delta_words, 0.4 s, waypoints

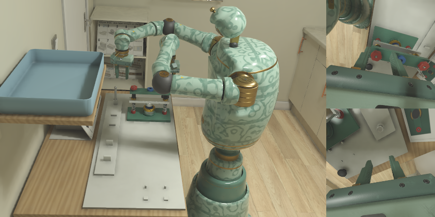R -163 806 1726, 1 100 1, -98 1 21, 42. L 65 756 1556, 0 100 1, -100 0 -7, 48. Base. Camera 964, 3 50 87, 100 -7 0

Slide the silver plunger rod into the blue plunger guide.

R left 28 up 8 near 60 tipaway 0 L left 3 up 14 near 20 ccw 40 B500500500
